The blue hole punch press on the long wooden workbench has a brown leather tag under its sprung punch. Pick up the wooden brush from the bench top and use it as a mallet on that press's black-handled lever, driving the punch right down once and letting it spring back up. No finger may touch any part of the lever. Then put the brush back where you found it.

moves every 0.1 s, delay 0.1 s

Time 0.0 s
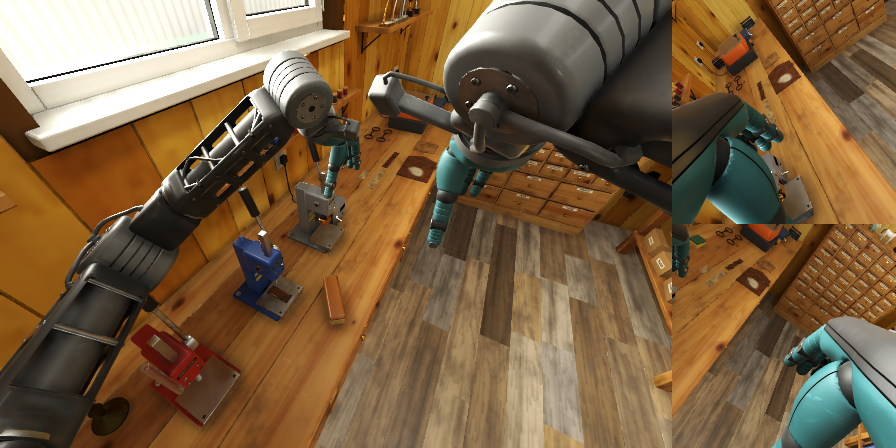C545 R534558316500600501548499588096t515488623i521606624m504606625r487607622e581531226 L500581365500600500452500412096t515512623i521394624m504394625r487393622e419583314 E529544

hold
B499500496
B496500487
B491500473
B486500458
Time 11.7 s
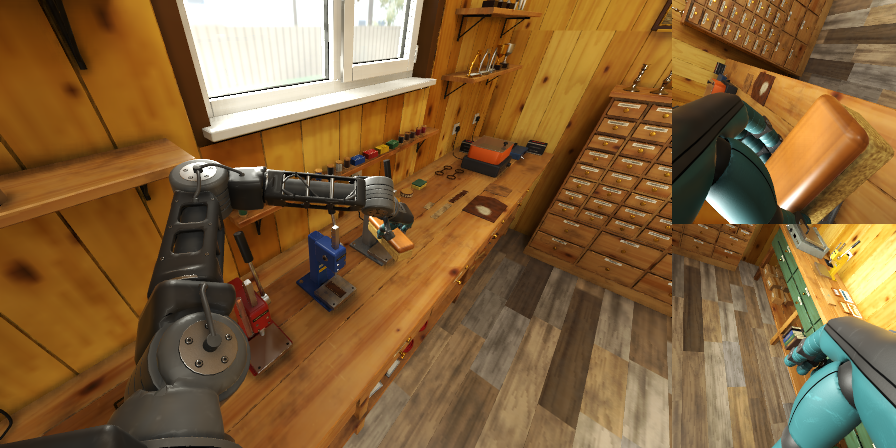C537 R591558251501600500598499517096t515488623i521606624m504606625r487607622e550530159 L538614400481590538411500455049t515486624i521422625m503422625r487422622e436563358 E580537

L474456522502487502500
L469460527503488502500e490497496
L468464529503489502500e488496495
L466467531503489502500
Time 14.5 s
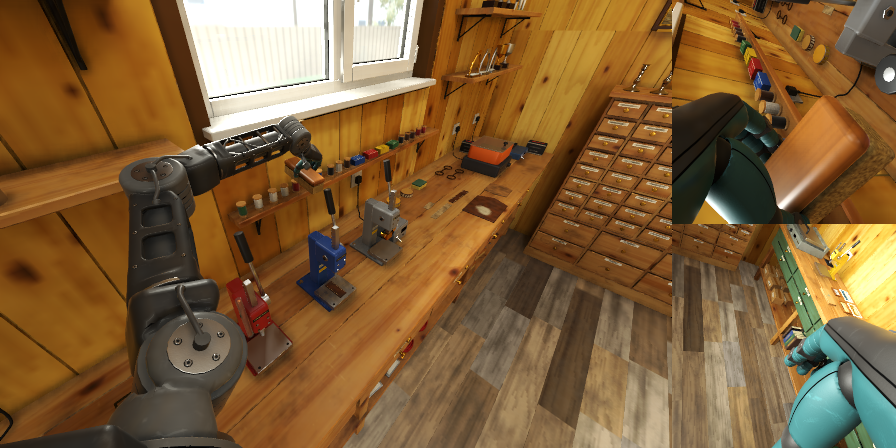C537 R591558251501600500598499517096t515488623i521606624m504606625r487607622e550530159 L473604458459583537430497429049t514486624i521422625m504421625r488421621e422560351 E580537

L514513487
L521497480503500503500
L526488474506500507500e499495498
L533484468509501510500
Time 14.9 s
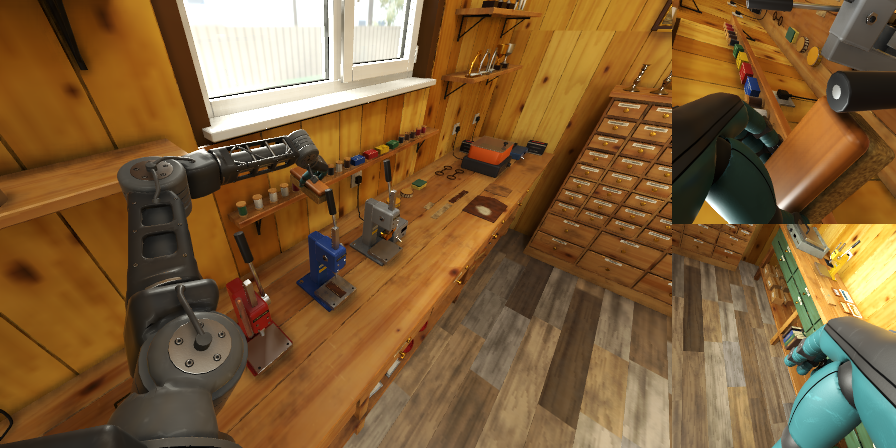C537 R591558251501600500598499517096t515488623i521606624m504606625r487607622e550530159 L480606451455580540430497429049t514486624i521422625m504421625r487421621e421559351 E580537

L537485464510501511500
L541489460511500512500
L543494459512500512500t501467492m501511498r500504500
L544500458512500512500
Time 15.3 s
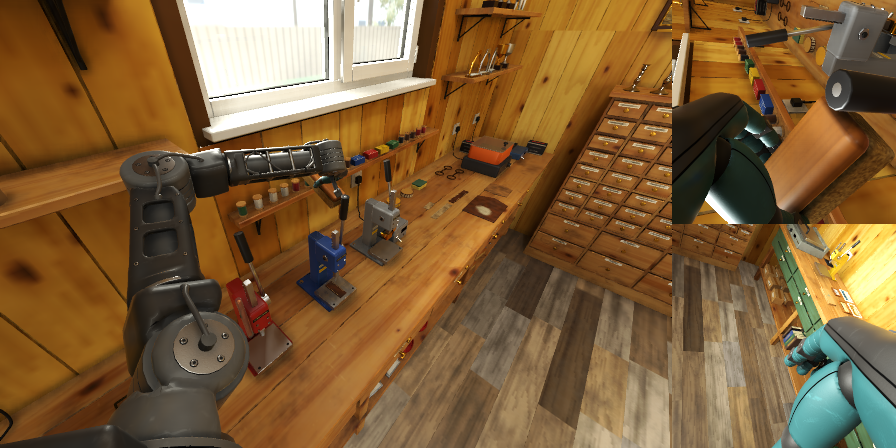C537 R591558251501600500598499517096t515488623i521606624m504606625r487607622e550530159 L495600436444565552430497428049t514486624i521422625m504421625r487421622e425557353 E580537

L543505458512500512500
L543511459512500513500
L542517460511500513500
L538522463511500512500
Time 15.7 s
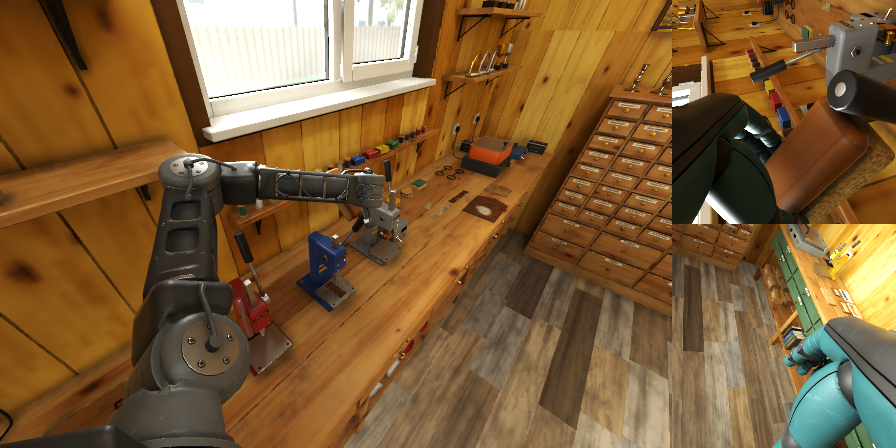C537 R591558251501600500598499517096t515488623i521606624m504606625r487607622e550530159 L512603420435545561431497428049t514486624i521422625m504421626r487421622e438563359 E580537

L534524466510500512500t503467492
L529524472509500511500
L524523476508500509500
L518521482507500507500
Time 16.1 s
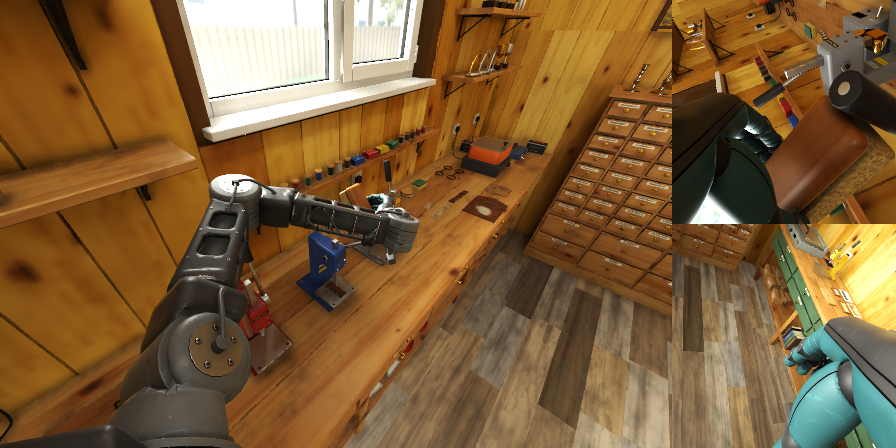C537 R591558251501600500598499517096t515488623i521606624m504606625r487607622e550530159 L523611409430527566431497428049t514486624i521422625m504421626r487421622e452576363 E580537

L514518486505500506500
L510514491504500505500
L507510493503500504500
L504509495
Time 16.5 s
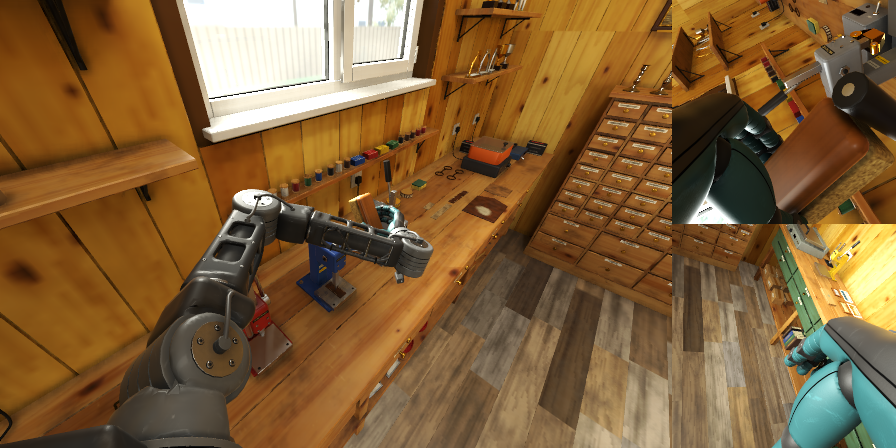C537 R591558252501600500598499517096t515488623i521606624m504606625r487607622e550530159 L527615405428517567431498427049t511485624i520422625m504421626r487420622e459583363 E580537

L502508496499500501500t507467492
hold
hold
L498498499498501499500t510467492
L496489501498501498500
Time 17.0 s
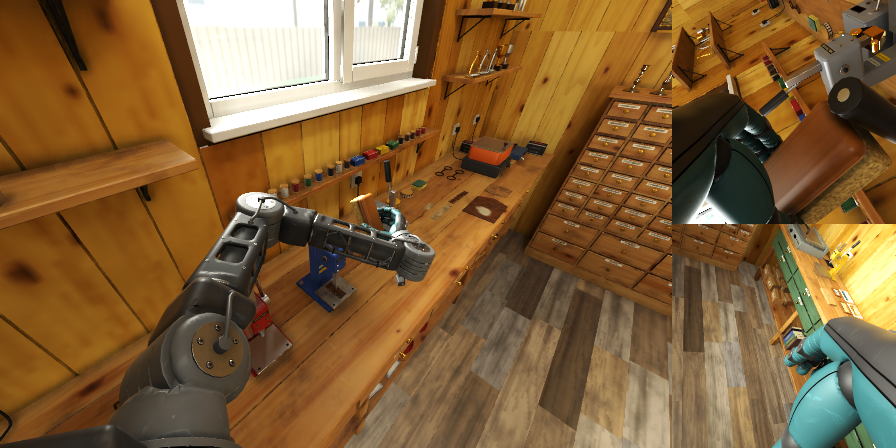C537 R591558251501600500598499517096t515488623i521606624m504606625r487607622e550530159 L528615405428517567432498427049t510485624i520422625m504421626r487420622e459583363 E580537

L496477502497501495500
L499467502495501493500
L506463495492501490500t502466491r500504499
L514469487489501488500
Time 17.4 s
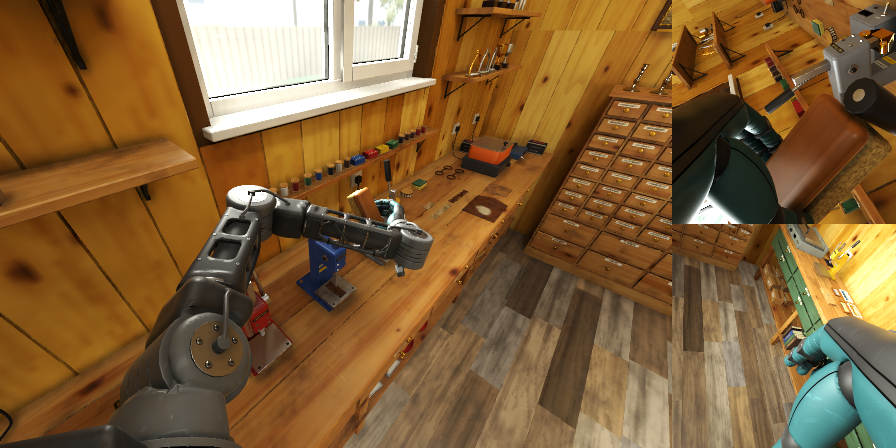C537 R591558252501600500598499517096t515488623i521606624m504606625r487607622e550530159 L527606406430525567430499428049t518486624i520421626m504422626r487423622e455577363 E580537

L518487484487504488500
L516509487487508490500
L513530490487511491500t500466491
L511541493488512492500
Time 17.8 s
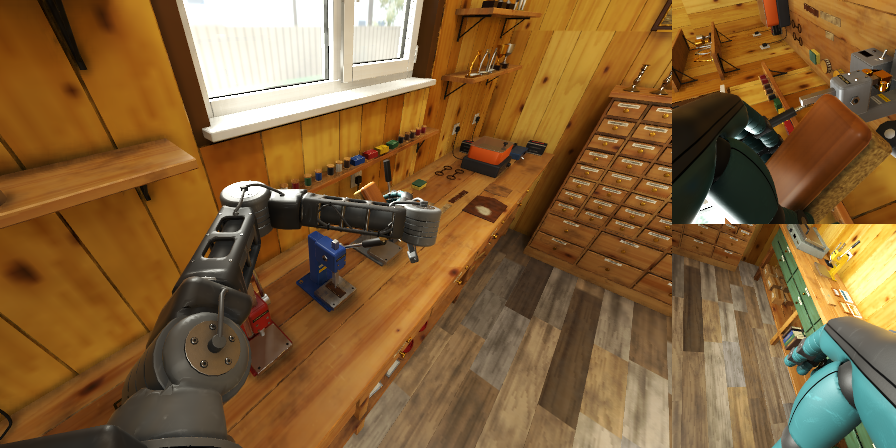C537 R591558251501600500598499517096t515488623i521606624m504606625r487607622e550530159 L533605400441547566425498434049t518486624i520421626m504422626r487423621e453576363 E580537

L510546494488513493500
L509548494488514493500
L509548494488514492500t499467491
L510548495488514492500
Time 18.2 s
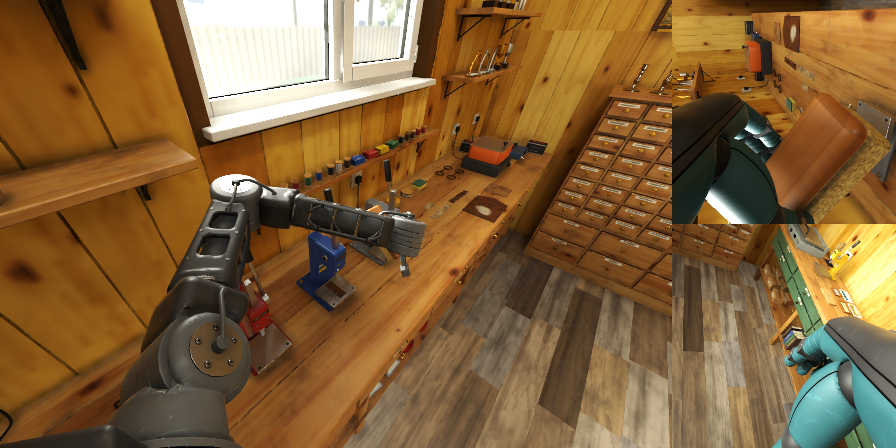C537 R591558251501600500598499517096t515488623i521606624m504606625r487607622e550530159 L538624397459563566414497449049t518486624i520421626m504422626r487423621e448572362 E580537

L509549496488514493500
L508550498487514494500t498467491
L506552500488514494500
L505553502488515495500
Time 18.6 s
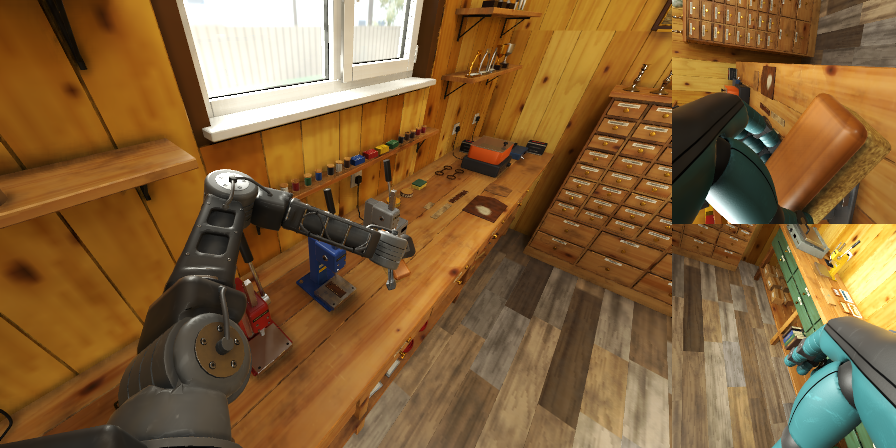C537 R591558251500600500598499517096t515488623i521606624m504606625r487607622e550530159 L543644396477576560406498467049t516486624i520421626m504422626r487423621e447571362 E580537

L503555504489515496500
L501555507489515498500
L500556508489515498500
L499554509490515499500
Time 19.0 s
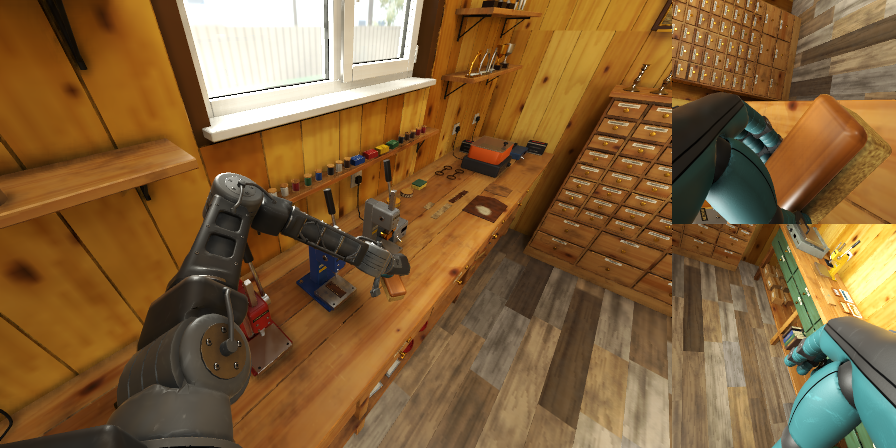C537 R591558251501600500598499517096t515488623i521606624m504606625r487607622e550530159 L545666397492586551401498487049t515486624i520421626m504422626r487422621e450575363 E580537

L499550508491514499500
L499546507492512499500
L500540506494509499500
L500534505496506499500
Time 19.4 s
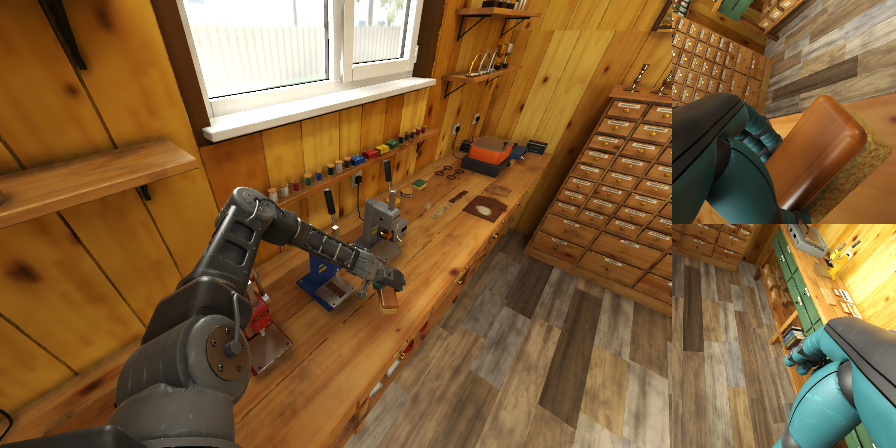C537 R591558251501600500598499517096t515488623i521606624m504606625r487607622e550530159 L544686399501592540400499505049t515486624i520421626m504422626r487422621e455585363 E580537

Re500500501 L501530503497504499500e518514499
L500528503498503499500e520510500
Re500499499 L501526502e524508499
Re500499499 L500523502e522507498
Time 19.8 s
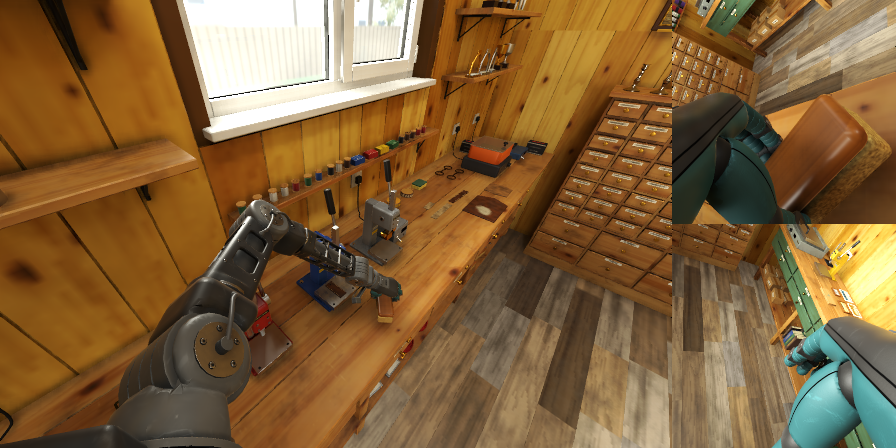C537 R591558251501600500598499517096t515488623i521606624m504606625r487607622e550530159 L545699400505593537401501511049t515486624i520421626m504422626r487422621e462590362 E580537

Re499500500 L500517501e518504499
Re499500500 L500509501e511502500
Re499500500 Le505500500
hold
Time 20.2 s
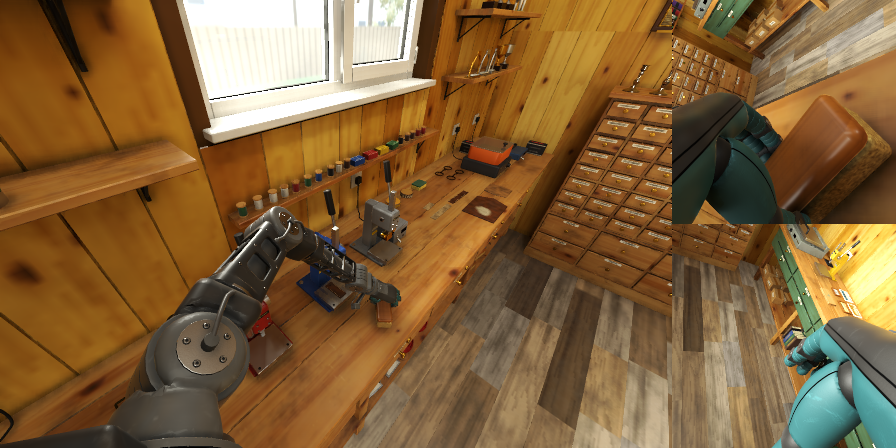C538 R591557256501600500599499517096t515488623i521606624m504606625r487607622e550528164 L546703406505593536401501512049t515486624i520421626m504422626r487422621e468590367 E580537

hold
Lt499469493i500517497m500510497r501504500
L500500500t499485498i500508499m500505499r500502500
Lt500501500i500499500m500500501r499500500
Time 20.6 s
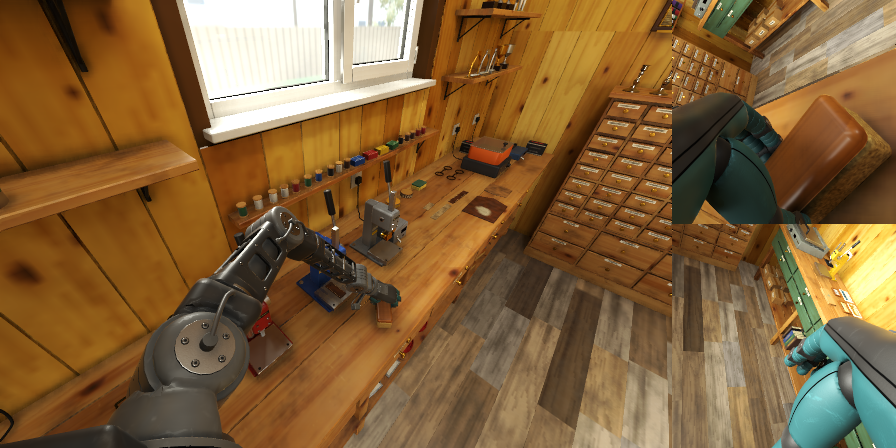C538 R591557256501600500599499517096t515488623i521606624m504606625r487607622e550528164 L546703406505593536401500512049t515486624i521421626m504422626r487422622e468590367 E580537

Lt501502500i500497500m500498500r500498500
Lt500503500i500496500m500496500r500496500
Lt500507500i500492500m500492499r501491500
L500500500i500496500m500494500r500494500
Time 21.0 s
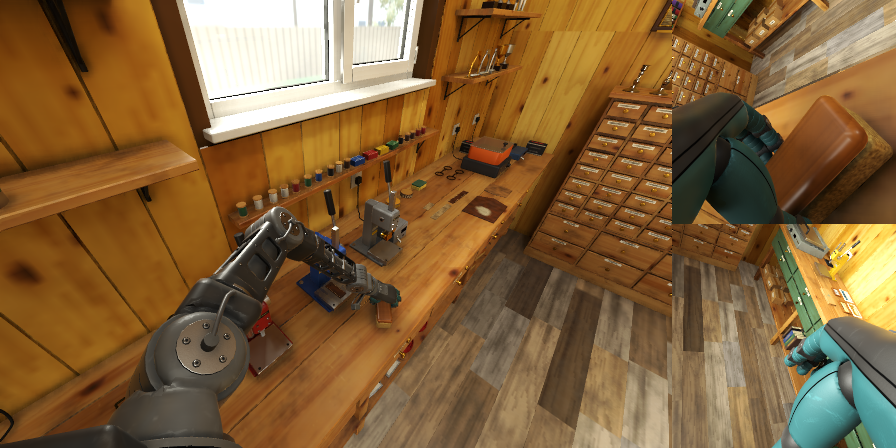C538 R591557256501600500599499517096t515488623i521606624m504606625r487607622e550528164 L546703406505593536401500511056t515489624i521418626m504418626r487419622e467590367 E580537

Lt500503500m500497500
Lt500501500i500498500m500498500r500498500
L500495500t500508500i500490500m500490500r500490500
L500486500t500506500i500494500m500495500r500495500
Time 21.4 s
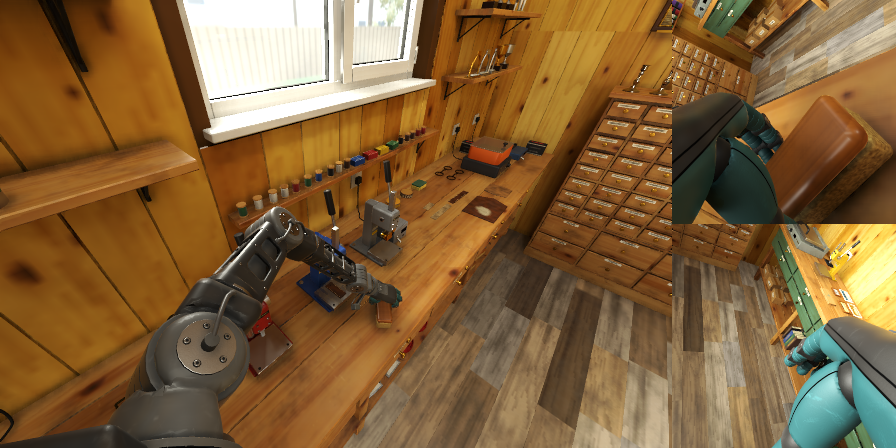C538 R591557256501600500599499517096t515488623i521606624m504606625r487607622e550528164 L546703406505593536401500512071t515496625i521410626m504410626r487410622e467590367 E580537

L500477500t500510500i500490500m500490500r500489500
L499470500
L497464498m500494499
L494460496
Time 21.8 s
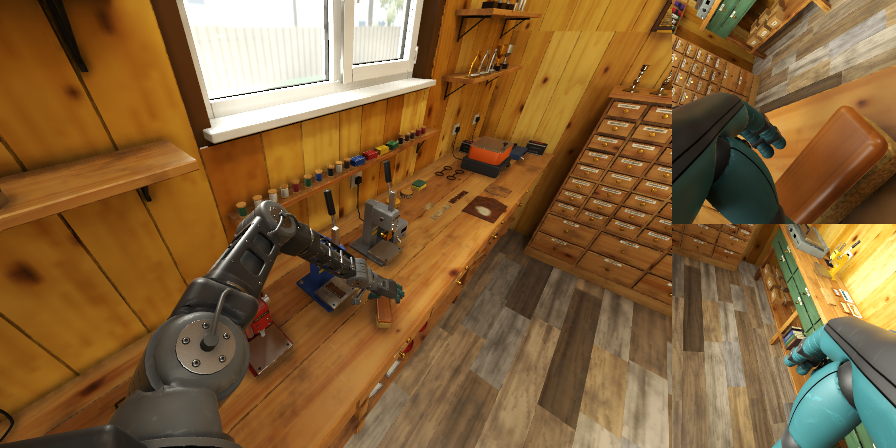C538 R591556256501600500599499517096t515488623i521606624m504606625r487607622e550528164 L545694406505593536401500512090t515506625i521400626m504401626r487400622e460584368 E580537

L492461495
L491465494
L490472494
L492477495
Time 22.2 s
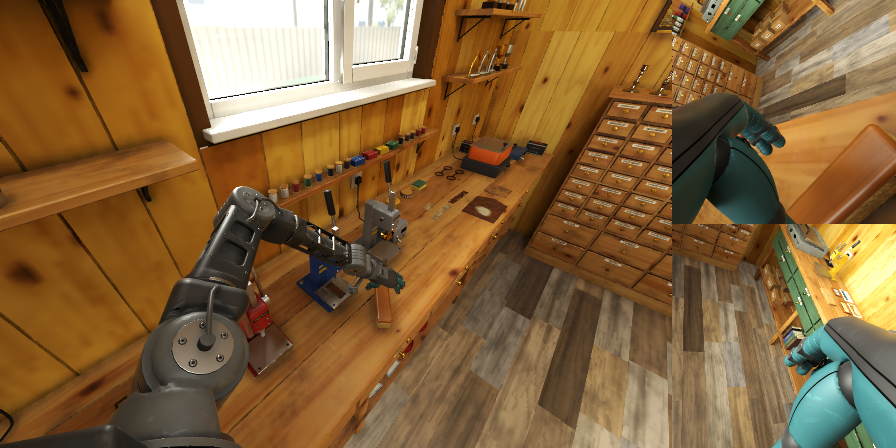C538 R591557256501600500599499517096t515488623i521606624m504606625r487607622e550528164 L542679404505593537401501511091t515506625i521400626m504400625r487400622e449576368 E580537

L495485497
L498493498
hold
hold
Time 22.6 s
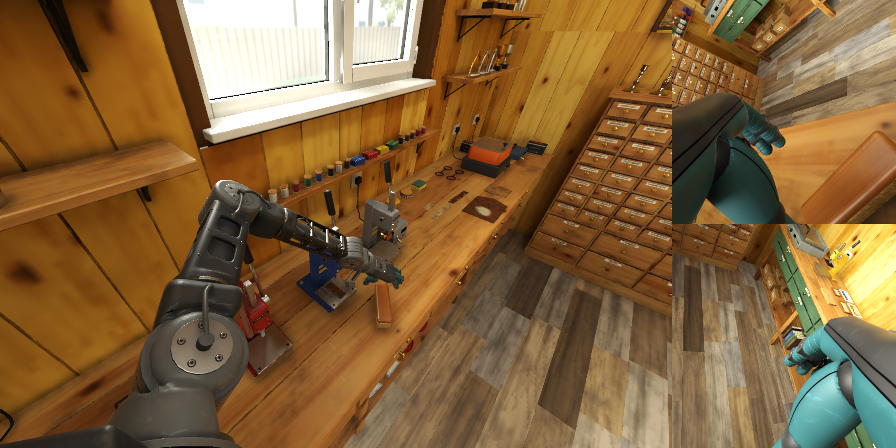C538 R591557256501600500599499517096t515488623i521606624m504606625r487607622e550528164 L540673403505593536401501511091t515506625i521400626m504400625r487400622e446574367 E580537

hold
hold
hold
hold
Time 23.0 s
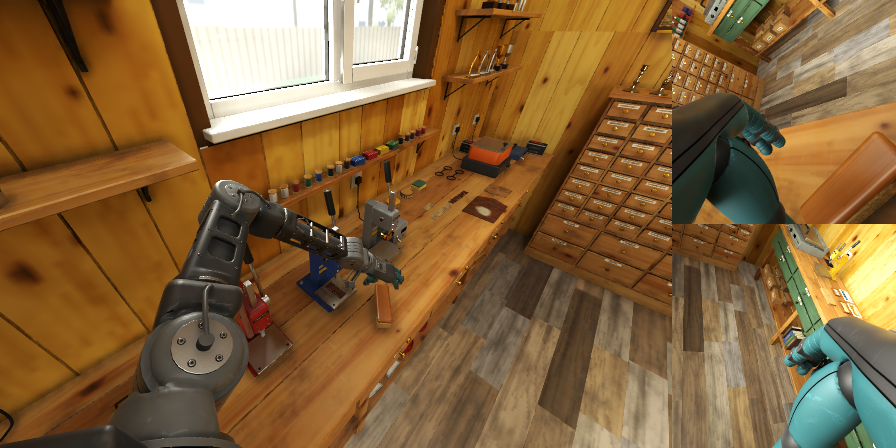C538 R591557256501600500599499517096t515488623i521606624m504606625r487607622e550528164 L540674403505593536401500511091t515506625i521400626m504400625r487400622e446574367 E580537

hold
hold
hold
hold
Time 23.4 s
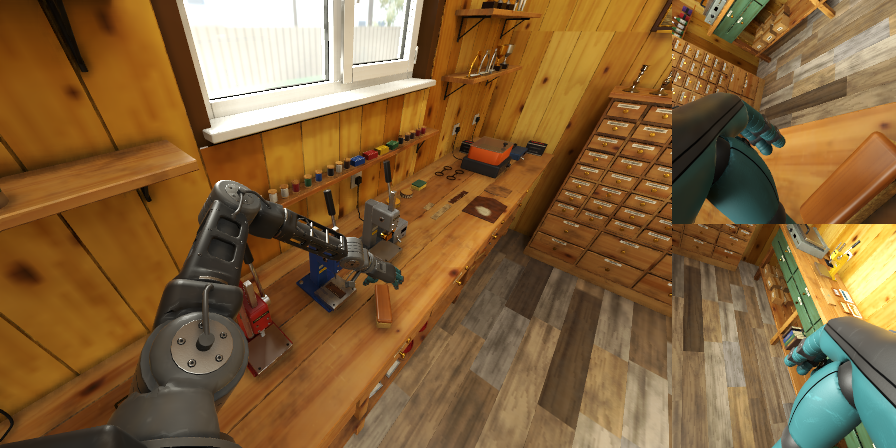C538 R591557256501600500599499517096t515488623i521606624m504606625r487607622e550528164 L540674403505593536401500511091t515506625i521400626m504400625r487400622e446574368 E580537

done
